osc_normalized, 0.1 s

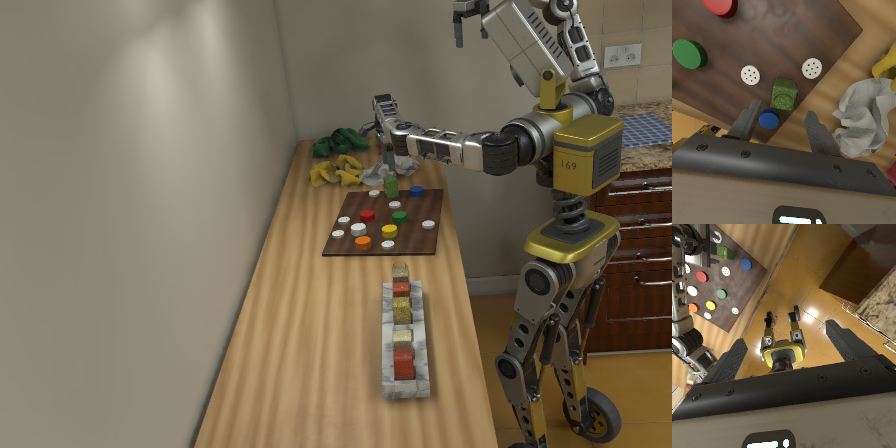R 390 -103 518, 0 0 -100, 0 -100 0, 110. L 593 104 135, 0 0 -100, 87 -49 0, 61. Base. Camera -936 1505 974, 72 -54 -45, -64 -75 -13

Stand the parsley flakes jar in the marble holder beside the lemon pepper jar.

[0.000, 0.000, 0.000, 0.000, 0.000, 0.000, -1.00, -0.002, -0.004, -0.023, 0.000, 0.000, 0.000, -0.12, 0.000, 0.000, 0.000]
